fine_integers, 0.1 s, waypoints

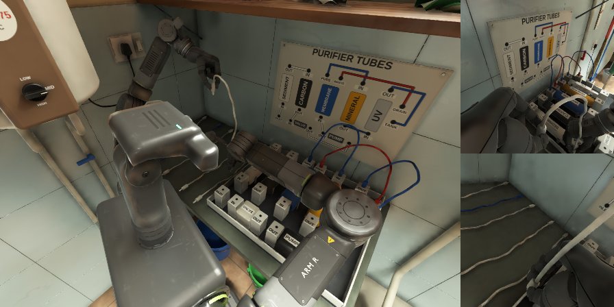R 355 223 1023, -18 20 -96, 78 62 -1, 6, tips 14 35 124, 24 55 126, 6 56 125, -10 43 56, -22 42 51. L 379 364 1285, -16 -57 -80, -96 27 0, 3, tips 15 -34 124, 16 -58 126, 7 -45 62, -10 -43 56, -22 -42 50. Base. Camera 28 -249 1569, 43 63 -65, 82 -57 0
35513,22257,102262,-12578,-26007,-1527,584,1421,3508,12414,2373,5537,12591,568,5647,12512,-1038,4255,5610,-2200,4207,5080,37870,36427,128468,15662,-20598,5161,274,1527,-3392,12425,1571,-5795,12579,680,-4538,6249,-981,-4284,5550,-2208,-4183,5026,0,0,0

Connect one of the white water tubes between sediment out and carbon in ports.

46329,19536,107648,-13742,-25595,-2091,0,1675,5460,11679,2132,4445,12192,545,4852,12133,-1014,4242,5630,-2147,4166,5105,49531,31089,121928,16504,-20396,5357,92,1924,-6397,11106,2163,-2749,11131,676,-4541,6243,-997,-4260,5583,-2208,-4183,5126,43,67,0
